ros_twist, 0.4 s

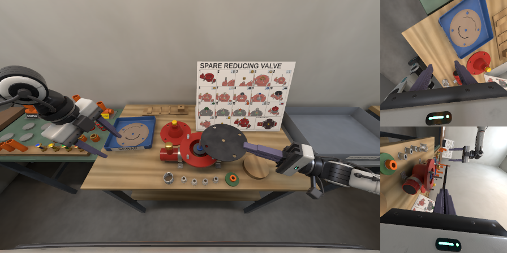R 400 -203 175, 39 92 -5, 1 5 100, 2. L 407 290 179, 12 -15 -98, 93 -34 17, 71. Base. Head 0 48. Camera 149 0 564, 67 0 -74, 0 -100 0

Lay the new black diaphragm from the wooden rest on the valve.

right_twist: {linear: {x: 0.090, y: 0.143, z: -0.014}, angular: {x: 0.00, y: 0.02, z: 0.80}}
right_gripper: {position: 0.000}
left_twist: {linear: {x: -0.067, y: -0.069, z: 0.026}, angular: {x: 0.32, y: -0.01, z: -1.67}}
left_gripper: {position: 0.071}
cmd_vel: {linear: {x: 0.000, y: 0.000}, angular: {z: 0.000}}
head: {pan: 0.00, tilt: 0.00}
